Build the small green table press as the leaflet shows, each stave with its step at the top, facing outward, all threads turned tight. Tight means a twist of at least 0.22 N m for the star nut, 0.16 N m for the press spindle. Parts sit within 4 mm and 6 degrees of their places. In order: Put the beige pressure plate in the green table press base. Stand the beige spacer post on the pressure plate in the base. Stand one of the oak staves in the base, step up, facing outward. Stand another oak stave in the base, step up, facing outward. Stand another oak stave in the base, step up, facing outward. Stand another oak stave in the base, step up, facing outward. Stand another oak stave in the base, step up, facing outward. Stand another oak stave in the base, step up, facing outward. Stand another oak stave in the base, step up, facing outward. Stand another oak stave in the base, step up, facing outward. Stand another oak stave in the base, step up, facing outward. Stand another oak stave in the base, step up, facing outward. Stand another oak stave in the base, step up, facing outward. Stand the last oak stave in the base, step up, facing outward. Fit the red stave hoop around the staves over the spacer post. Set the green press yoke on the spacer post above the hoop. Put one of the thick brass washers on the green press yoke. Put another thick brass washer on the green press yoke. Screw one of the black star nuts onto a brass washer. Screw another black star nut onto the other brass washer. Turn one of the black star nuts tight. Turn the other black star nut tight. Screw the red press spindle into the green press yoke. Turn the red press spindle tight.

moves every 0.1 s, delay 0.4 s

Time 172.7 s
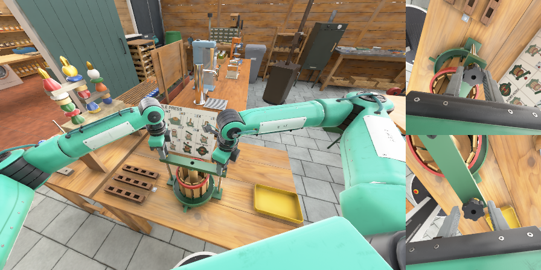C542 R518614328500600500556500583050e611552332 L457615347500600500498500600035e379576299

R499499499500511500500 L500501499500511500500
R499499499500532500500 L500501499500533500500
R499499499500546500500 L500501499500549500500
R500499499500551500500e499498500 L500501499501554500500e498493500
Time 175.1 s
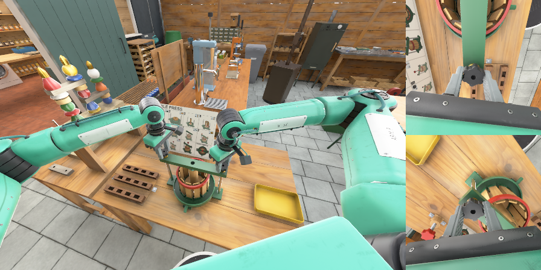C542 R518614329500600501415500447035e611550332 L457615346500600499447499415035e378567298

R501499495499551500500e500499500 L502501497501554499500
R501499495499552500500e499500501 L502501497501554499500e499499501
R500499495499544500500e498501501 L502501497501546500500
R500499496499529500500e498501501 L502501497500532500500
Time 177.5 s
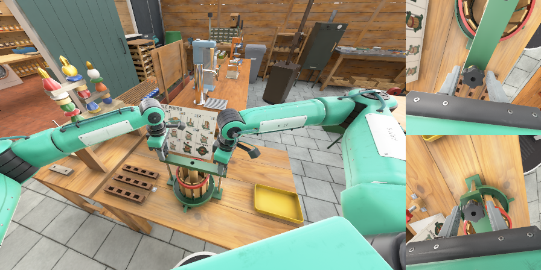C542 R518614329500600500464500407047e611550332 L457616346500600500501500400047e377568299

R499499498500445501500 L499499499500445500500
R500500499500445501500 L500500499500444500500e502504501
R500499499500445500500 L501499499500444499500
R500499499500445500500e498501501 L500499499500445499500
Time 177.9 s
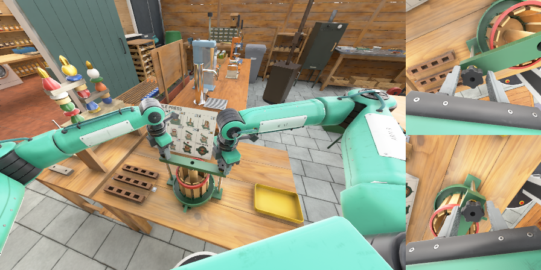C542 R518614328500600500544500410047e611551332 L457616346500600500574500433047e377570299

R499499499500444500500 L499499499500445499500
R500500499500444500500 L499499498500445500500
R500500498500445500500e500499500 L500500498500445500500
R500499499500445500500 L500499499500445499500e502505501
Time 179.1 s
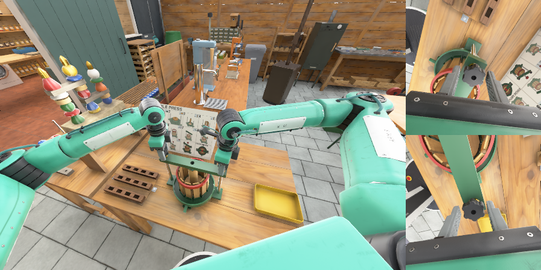C542 R518614328500600500534500594047e611552332 L457616346500600500497500600047e379576298

R500500499500511500478 L499499499500509500478
R500499499500508500500
R499499499501503500500
L500499499501501500500
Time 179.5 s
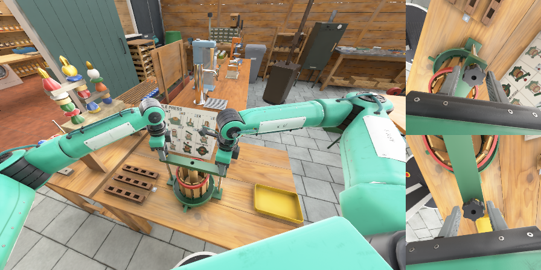C542 R518614329500600500533500594047e611553332 L457616346500600499496500600047e379577299

R500499499500504500500 L500499498501505500500
R500499499500523500500 L500500498500523500500e500495501
R500499499500544500500e498498500 L500500498500544500500
R500499500500554500500 L500500499500554500500
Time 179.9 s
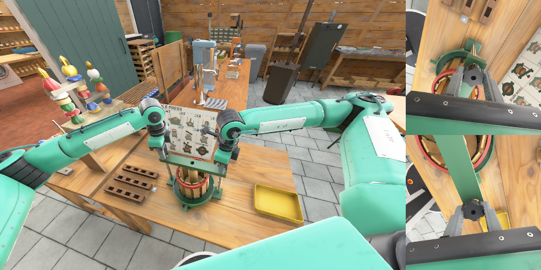C542 R518614329500600500542500591035e611553332 L457616346500600499503501600035e379576298

R500499500500556500500 L500500499500556500500
R500499500500557499500e498498501 L500500499501556500500
R500499500500557499500 L500500499501556500500
R501499500500557500500 L500500499501557500500e500493501
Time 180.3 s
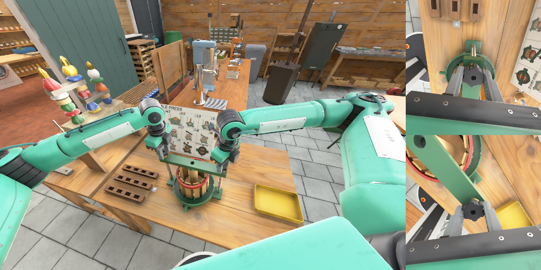C542 R518614328500600500576500565035e611553332 L457616346500600500546500589035e378575299

R501499500501556499500 L500500499501557500500
R502499500500556499500e500498500 L500500499501556500500
R502499500500557499500 L501500499501556501500
R502499500500557499500 L501500499501556501500
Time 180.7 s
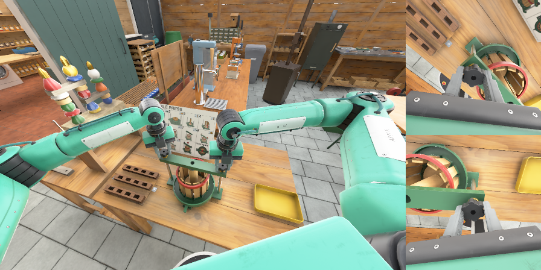C542 R518614329499600500599500486035e611552333 L457616346500600499597500526035e378573299

R503499500500557499500e499498500 L501500499501556500500e500494500
R503499499500556499500 L501500499501557500500
R503499499500556499500 L501500499501557501500
R503499499500557499500e500498500 L502500499501556501500
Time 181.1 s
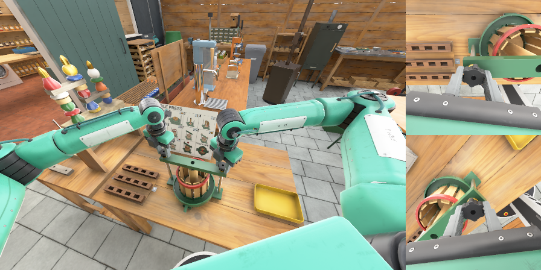C542 R518614329499600500556500417035e611551332 L457616346500600500584500446035e378570299

R503499498499557499500 L502500499501556501500e502496502
R503499498499556499500 L502500498501556501500
R503499498499556499500 L502500498501557500500
R503499497499556499500 L502500498501557500500
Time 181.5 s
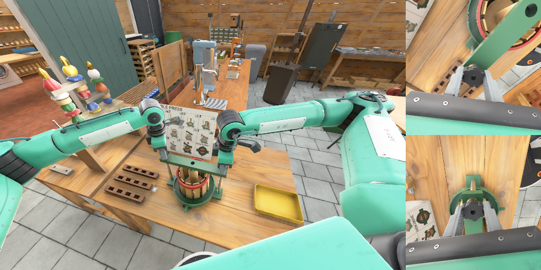C542 R518614329499600501476500403035e611552332 L457616346500600500516500401035e377569298

R502499497499556499500e499499501 L502500498501556500500e501497501
R502499497499557499500 L502500498501556500500
R502499497499557500500 L502500497501557500500
R501499497499556500500e500499500 L501500497501557500500
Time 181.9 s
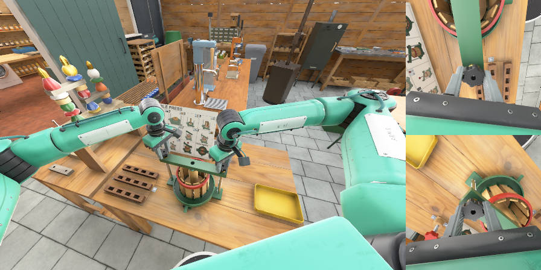C542 R518614329500600501412500453035e611551332 L456616346500600500437500422035e377567298

R501499497499554499500 L501500497501555500500
R501499497499547500500 L501500497500547500500e501497501
R500499497500536500512 L501500497500537500512
R500499497500520499500 L501500497500521500500
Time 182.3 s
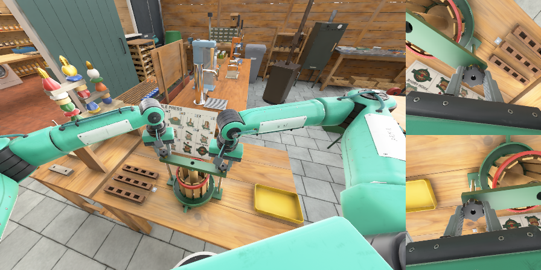C542 R518614329500600500406500534035e611551332 L457616346500600500400500495035e377566298

R500499497499507500500 L500499498500507500500
R500499499
R500499500500496500500 L499499500500496500500
R500499499500477500500 L500499500500477500500
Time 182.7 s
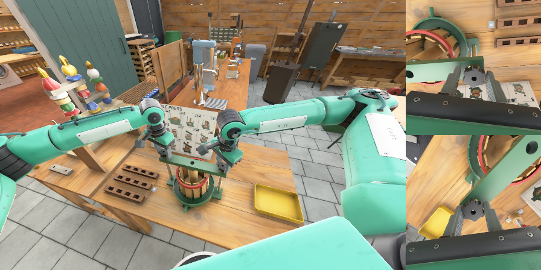C542 R518614329500600501443500582046e611550332 L457616346500600500416500555047e377564298

R499499499500457500500e498498501 L500499499500457500500
R499499499500447500500 L500499499500447499500
R499499499500445500500 L499499499500446499500
R500500499500445500500 L499500498500446500500e500501500
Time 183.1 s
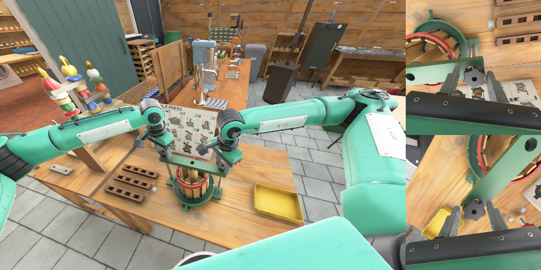C542 R518614329500600500440500580047e611550332 L456616346500600500414500552047e377565299

R500500499500446501500 L500499499500445500500
R500499498500446501500e499501500 L500499499500445500500
R500499498500445500500 L500499499500445500500
R500499499501445500500 L500499499500446500500
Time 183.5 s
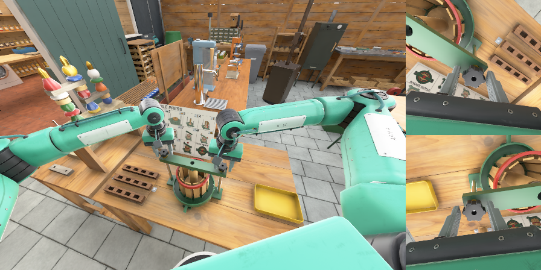C542 R518614329501600500401501515047e610550332 L457616346500600500403500478047e377566299

R500499499500446501500e501500499 L499499498500446499500
R500499499500446501500 L499499498500445499500
R499499499500445500500 L500499499500445500500e502503501
R499499499500445500500 L500499499499446500500
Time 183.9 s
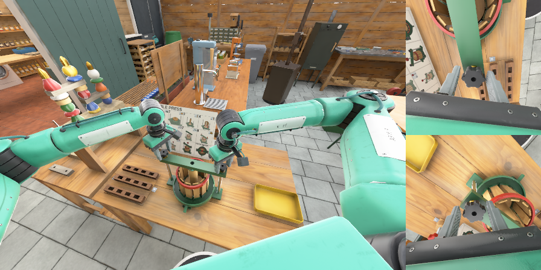C542 R518614329501600500421500439047e610551333 L457616347500600500450500413047e377567299

R500500499500445500500 L500500499499446499500
R500500499500446500500e500501500 L500500499500445499500e501503500
R500499499500446500500 L500499499500445500500
R499499499500445500500 L499499498500445500500
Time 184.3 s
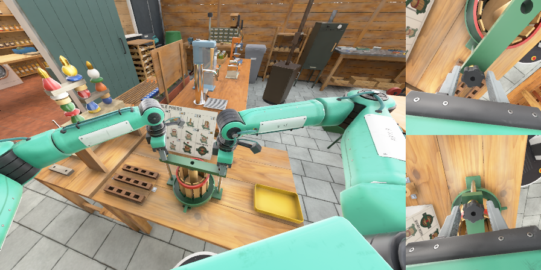C542 R518614329500600500490500400047e611551332 L457616346500600500528500404047e377569299

R500499498500445500500e501500500 L499499498500445500500
R500499499500445501500 L500499499500446500500e502504501
R500499499500446500500 L500499499500446499500
R499499499500446500500 L500499499500445499500
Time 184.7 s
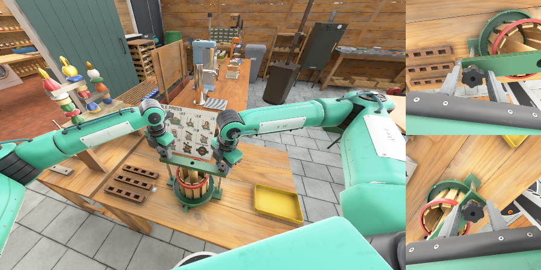C542 R518614329500600500565500424047e611552332 L457617346500600500589500455047e377570299

R499499498500445500500 L500500498500445499500
R500499499500445500500e499501500 L500499499500446500500e502502501
R500499499500446500500 L500499499500446500500
R500499499500446500500 L500499499500445499500
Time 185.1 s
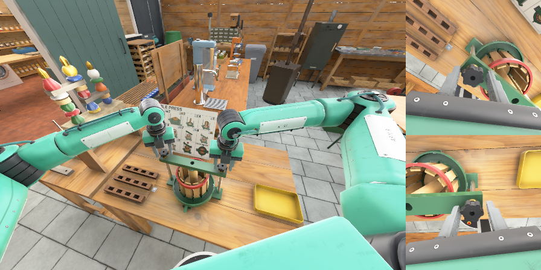C542 R518614329500600500600500495047e611552332 L456616346500600500594500534047e377572299

R500499498500449500500e498501501 L500499499500449499500
R499500499500468500500 L499500499500468500500
R499500499500488500500
L500500498500498500500
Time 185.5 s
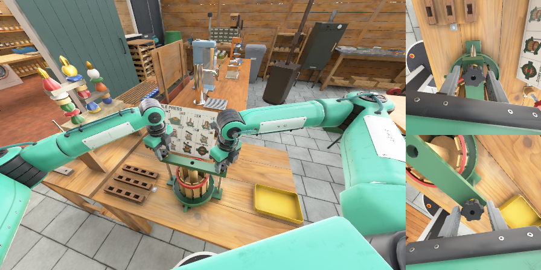C542 R518614329500600500572500569047e611552332 L457616346500600500540500591047e378574299

hold
hold
R500499499500500500478 L499499499500501500478
hold
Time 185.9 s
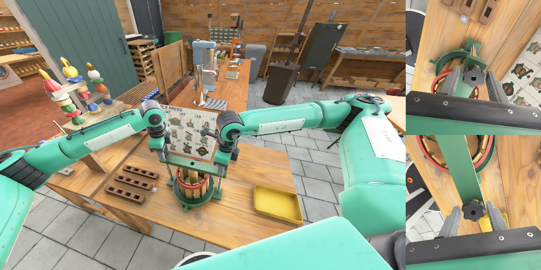C542 R518615329500600499540501592047e611554332 L457618346500600500503500600047e378577298

R500499499
hold
R500499499501504500500 L500499498500503500500
R500499499501524500500 L500499498500523500500
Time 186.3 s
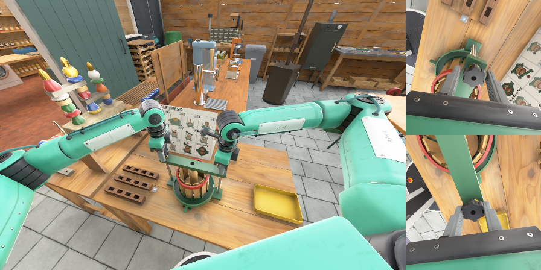C542 R518615329500600499540501592035e611554332 L457617346500600500503500600038e378577298

R500499499500544500500 L500499498500544500500
R500499499500554500500e499500500 L500499499500554500500
R500499499500556499500 L500499499500556500500
R500499500500557499500 L500499499501557500500e499491501
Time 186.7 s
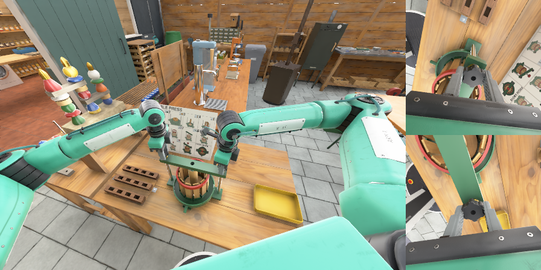C542 R518615329500600500546501589035e611554332 L457617346500600500509500600036e378577298

R501499500500557499500 L500499499501557500500
R501499500500557499500e499496500 L500499499501556501500
R501499500500556499500 L500499499500556501500
R502499500500556499500 L500499499500556501500e501495501
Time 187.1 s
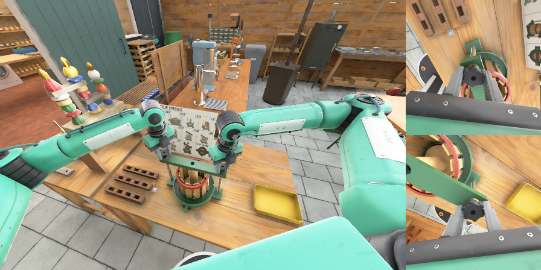C542 R518615329499600500595501530035e611554332 L457617346500600499577500564036e378575298

R502499500500557499500 L501499499500556501500
R502499500500557499500 L501499499500556500500
R502499499500557499500 L501499499501557500500e500493501
R502499499500556499500 L501499499501557501500
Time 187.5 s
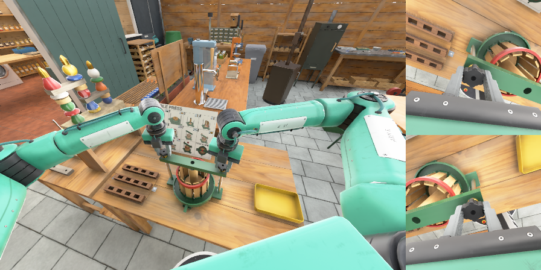C542 R518614329499600500586501450035e611552332 L457616346500600500599500485036e378571299

R503499499499556499500 L501499499501556501500
R503499499499557499500e500499500 L501499499501556500500
R503499498499557499500 L501499499501556500500e500498500
R503499498499556499500 L501499498501556500500
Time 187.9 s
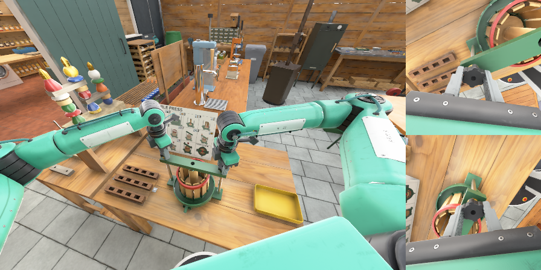C542 R518615329499600501520501402035e611553332 L457617346500600500555500416036e377570298

R502499498499556499500 L501499498501557500500
R502499498499557499500 L502499498501557500500e499496500
R502499497499557499500 L502499498501556500500
R502499497499556499500 L502499498501556500500
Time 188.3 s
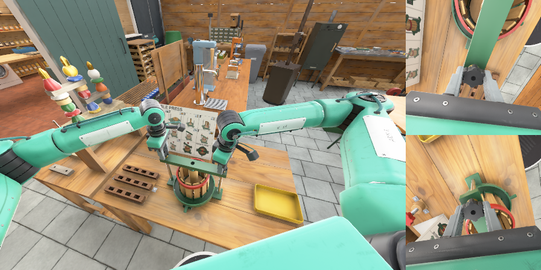C542 R518615329499600501440500420035e611553332 L457618346500600499475499403035e377569298

R502499497499556500500e498500500 L501499498501556500500
R501499497499556500500 L501499498501557500500
R501499497499555500500 L501499498500555500500
R501499497499548500500e499499500 L501499498500548500500e502497502
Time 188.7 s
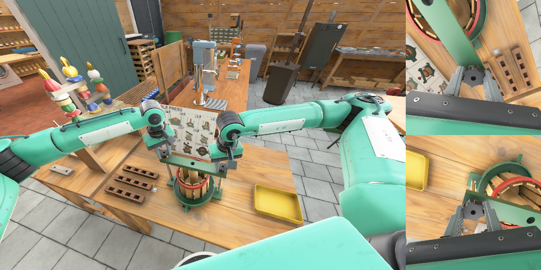C542 R518615329500600501400500491035e611553332 L457617346500600500412500453035e377567298

R501499497499538500512 L501499498500538500512
R500499497499522500500 L501499498500522500500
R500499499 L500499498501508500500
hold
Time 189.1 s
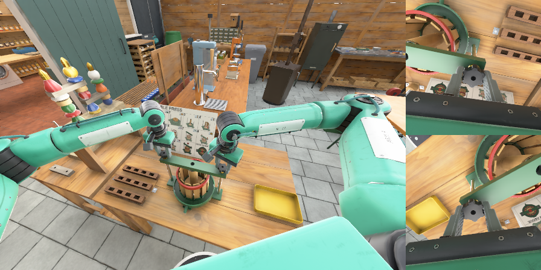C542 R518616329500600500425500566035e611554332 L457618346500600500405500532035e377566298

R499499499500496500500 L499500499500496500500
R499499498500477500500 L500499499500477500500
R500499499500457500500 L500499499500457500500
R500499499500447500500e499499501 L500499499500447500500e500502500
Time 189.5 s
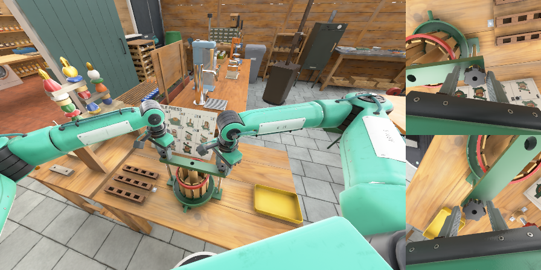C542 R518615329500600500445500584047e611553332 L457617346500600500418500557047e376565299

R500499499501446500500 L500499499500445500500
R499499499501445500500 L499499499500444499500
R500499499500445500500e501499500 L499500499500444499500
R500499499500446500500 L499500499500445500500e501500501
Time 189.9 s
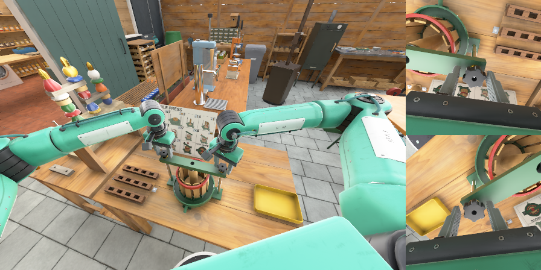C542 R518615329500600499415500553047e611554332 L457617346500600500402500518047e377566299

R500499499500446501500 L500499499500445500500
R500499498500445501500 L500498499500445500500
R500500498500445500500 L500500498499445499500
R499499499500445500500e499500501 L500499499500445499500
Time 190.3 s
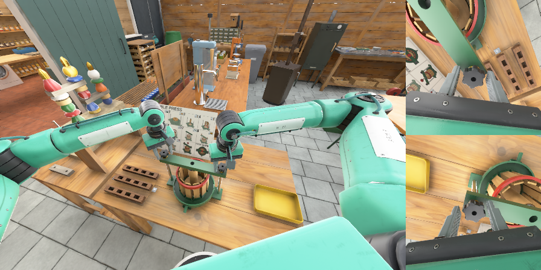C542 R518615329500600500403501475047e610552333 L457617346500600500420500440047e377567298

R499499499500446500500 L499499499500445500500
R500499499500446500500 L500499498500445500500
R500500499500445500500e499501500 L500499498500445500500e501504500
R500499499500445500500 L500499499500445499500
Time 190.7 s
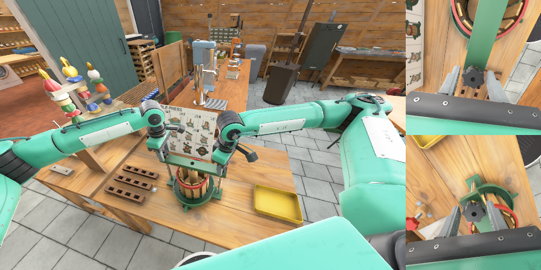C542 R518615329500600500452500413047e611553332 L456617346500600500490500401047e377568298

R499499499500445500500 L500499499500445499500
R499499499500446500500e500500500 L499499499500445499500e503504501
R500499499500446500500 L500499499499445500500
R500499498500445500500 L500499499499445500500
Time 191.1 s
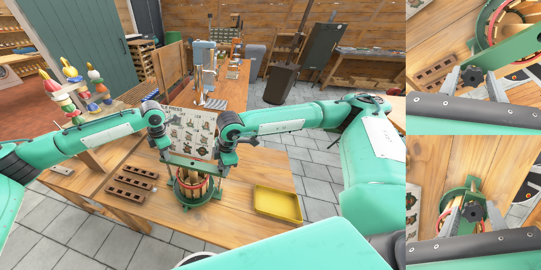C542 R518616329500600500530500405047e611554332 L456618346499600500566501424047e377570298

R500499498500445500500e500500500 L500500498500445499500e500505499
R500499499500446500500 L500499499501445499500
R500499499500446500500 L499499499500445500500
R499500499500445500500e498501501 L500499499500445500500
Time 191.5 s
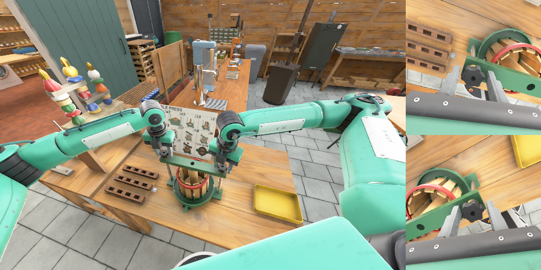C542 R518615329500600500590500456047e611554332 L457617346499600499600501497047e378572299

R500500499500445500500 L500500499500445499500
R500499499500445500500 L500499498500445499500e500505499
R500499498500449500500 L499499498500448500500
R499499498500468500500 L500499499500467500500
